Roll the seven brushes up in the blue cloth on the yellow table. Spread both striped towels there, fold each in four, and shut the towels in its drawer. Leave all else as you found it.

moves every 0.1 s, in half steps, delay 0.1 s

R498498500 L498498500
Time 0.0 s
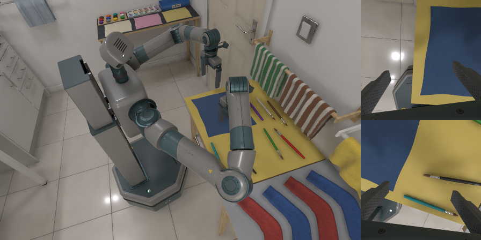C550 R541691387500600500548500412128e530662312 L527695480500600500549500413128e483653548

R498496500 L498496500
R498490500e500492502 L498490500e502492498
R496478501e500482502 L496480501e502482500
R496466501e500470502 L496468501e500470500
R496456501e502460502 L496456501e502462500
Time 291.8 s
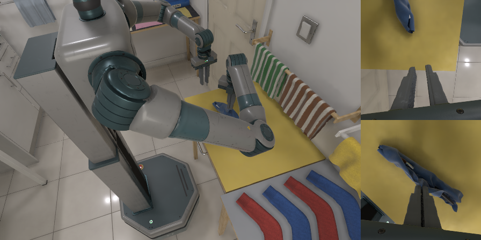C550 R547693423500600500585500448002e547639339 L518690472500600500410500456021e464612536

R483522493500504500500
R481524492
R481524492502504499500
R481524494
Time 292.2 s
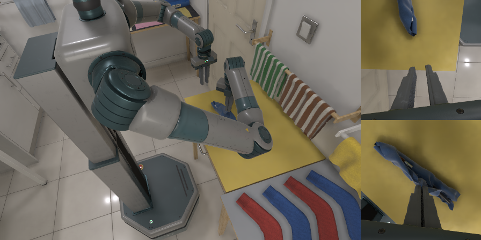C550 R545696423500600500584500446002e545641339 L518690472500600500410500456021e464612536

R483520495
R487518496500502500500
R494514498
R502512501
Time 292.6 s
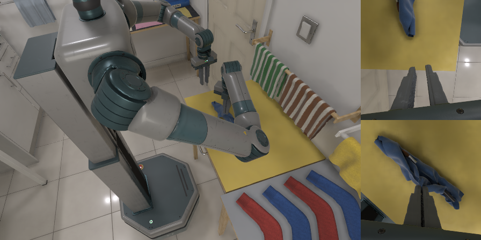C550 R542700422500600500584500446002e544643337 L518690472500600500410500456021e464612536

R510512503
R515514505
R517516505
R519518508
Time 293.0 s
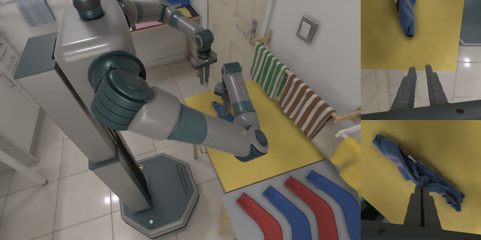C550 R543702423500600500584500445002e543644338 L518690472500600500410500456021e464612536

R520520508
R520520510
R520520508
R519518508
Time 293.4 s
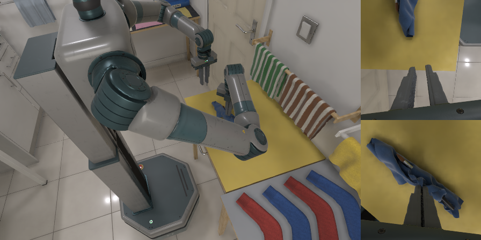C550 R546706424500600500584500445002e543644339 L518690472500600500410500456021e464612536

R515516507
R513512506501500498522
hold
R504504501
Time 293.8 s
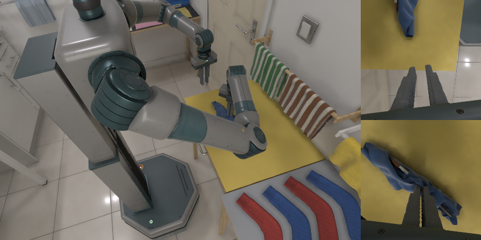C550 R549709426500600500584500445020e543644341 L518690472500600500410500456021e464612536

hold
hold
hold
hold
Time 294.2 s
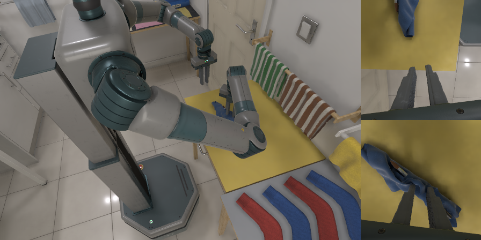C550 R550709426501600500584500445024e543644341 L518690472500600500410500456021e464612536

hold
hold
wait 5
R499496498
R499492498 L499500496
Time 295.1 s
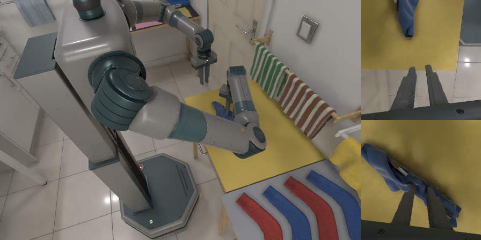C550 R550709426501600500584500445024e542644341 L518690472500600500410500456021e464612536

R499486498 L500502494500498500505
R499478496 L501504490
R500474494 L501506490
R500470492500496500500 L502506488
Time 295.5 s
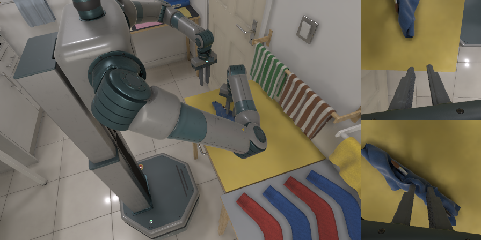C550 R550707426501600500584500445024e543643341 L518691471500600500411500455026e464613535

R502468488500492500500 L500508485
R501466484500482500500 L501508484
R502466480500472500500 L501510484500498500504
R501466475500464500500 L501510484
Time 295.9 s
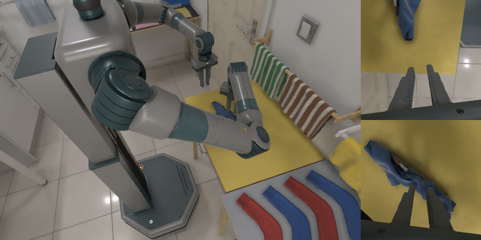C550 R550702424501600500587500452024e545641339 L519692469500600500411500455027e465614534

R503468470500460500500 L501510482500498500505
R504470466499456502500 L504512480
R505472462499456502503 L504512480
R506474460499454502500 L504512480
